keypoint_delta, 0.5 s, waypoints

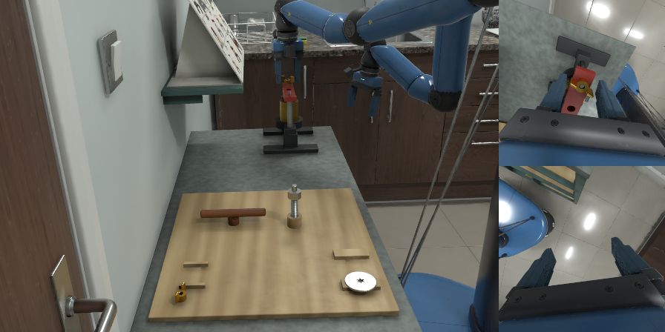R 377 557 1732, -15 99 2, -57 -10 81, 94. L 108 411 1617, 0 100 0, 99 0 13, 50. Base. Camera 1408, -2 40 91, 100 4 0

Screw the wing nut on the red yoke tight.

R500500499502501503499499500 L500499500458500503542500498 B500500500
